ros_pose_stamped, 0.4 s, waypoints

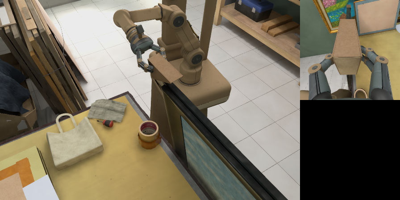R 272 -267 517, 93 18 -31, 15 -98 -12, 40, tips 0 -32 122, 10 22 123, -10 22 123. Camera 892 -524 1066, -64 24 -73, 37 93 -2
pose: {position: {x: 0.2721, y: -0.2673, z: 0.5167}, orientation: {x: -0.809, y: -0.026, z: -0.580, w: 0.095}}
gripper: {position: 0.0399}
thumb: {thumb_x: 0.0000, thumb_y: -0.0322, thumb_z: 0.1220}
index: {index_x: 0.0097, index_y: 0.0224, index_z: 0.1227}
middle: {middle_x: -0.0097, middle_y: 0.0218, middle_z: 0.1228}

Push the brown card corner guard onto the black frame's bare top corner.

pose: {position: {x: 0.2903, y: -0.2628, z: 0.4930}, orientation: {x: -0.810, y: -0.027, z: -0.578, w: 0.097}}
gripper: {position: 0.0253}
thumb: {thumb_x: 0.0000, thumb_y: -0.0183, thumb_z: 0.1192}
index: {index_x: 0.0097, index_y: 0.0110, index_z: 0.1199}
middle: {middle_x: -0.0097, middle_y: 0.0124, middle_z: 0.1206}
